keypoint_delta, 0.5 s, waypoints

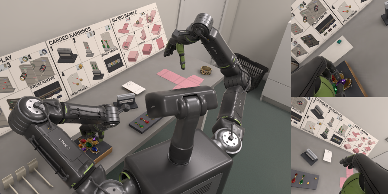R 169 617 1114, 0 100 0, -53 0 85, 96, tips 15 -12 123, 21 106 124, 4 106 125, -13 107 122, -28 104 102. L -138 890 903, 0 100 1, 74 0 -67, 3, tips 17 -34 107, 18 -57 108, 7 -45 63, -10 -43 56, -22 -42 51. Base. Camera 1790, 5 59 81, 100 -8 0

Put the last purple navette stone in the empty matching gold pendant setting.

R499500500501500499501500499 L500506501498501501505501495t500498498i501504498m500501501r500501500l501501501 B500500500
